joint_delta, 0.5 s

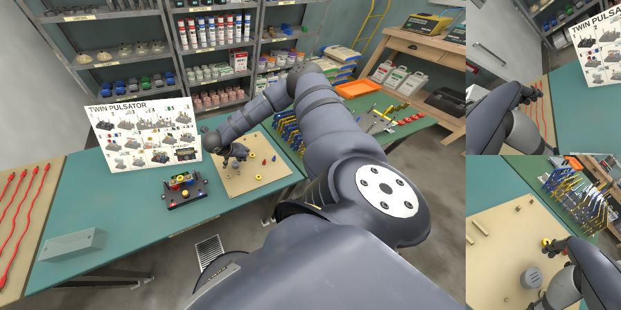R joints 95 46 -127 112 -113 93 -16, 435 -323 51, 1 0 -100, -5 -100 0, 96, tips 15 -10 124, 24 101 125, 6 101 125, -10 41 67, -21 39 60. L joints 77 50 -47 104 61 -97 41, 574 265 348, 0 0 -100, -100 0 0, 96, tips 15 12 123, 21 -106 124, 4 -106 125, -13 -107 122, -28 -104 102. Torso joints 717. Base. Head -39 51. Camera 109 -48 615, 49 -39 -78, -63 -78 0

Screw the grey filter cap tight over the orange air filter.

R496501498497496496499456t500521501i500480500m500482500r500500500l500500500 B500500500 E501500
